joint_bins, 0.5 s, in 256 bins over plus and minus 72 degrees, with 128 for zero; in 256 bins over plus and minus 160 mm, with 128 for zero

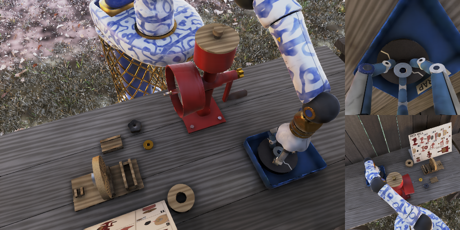R joints -13 70 -29 57 31 59 -3, 672 -6 36, 0 0 -100, 98 -21 0, 37, tips 0 -26 146, 24 13 146, -23 14 146. Torso joints 581. Base. Camera 671 -462 734, -40 36 -84, 67 74 -1

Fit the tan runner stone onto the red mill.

132 110 131 145 136 125 112 96 128 122 129 132 130 128 122 131 128 129 128 128 128
